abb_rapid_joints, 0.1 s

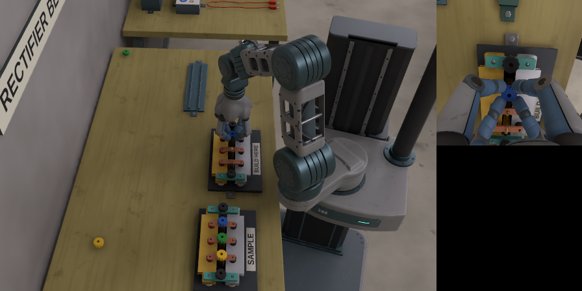R joints 34 97 8 125 0 48 165, -4 -323 72, 0 0 -100, 45 90 0, 21, tips 0 -20 157, 20 0 157, 0 20 157, -20 0 157. Torso joints 582. Base. Camera 960 -83 1122, -64 -19 -75, -30 96 1
MoveAbsJ [34.1,96.9,7.5,124.6,0.4,47.9,165.3], vmax, fine, tool0;
g_MoveTo 21.0;
Set_thumb [0.0,-19.8,157.3];
Set_index [19.7,0.0,157.0];
Set_middle [0.0,20.2,156.9];
Set_ring [-20.5,0.0,157.2];
Set_torso [581.9];
Set_base [0.0,0.0,0.0];

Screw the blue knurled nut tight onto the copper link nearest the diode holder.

MoveAbsJ [33.9,96.9,7.3,124.6,0.4,48.1,164.7], vmax, fine, tool0;
g_MoveTo 6.8;
Set_thumb [0.0,-17.8,156.3];
Set_index [15.7,0.0,155.5];
Set_middle [0.0,16.2,155.4];
Set_ring [-17.0,0.0,155.7];
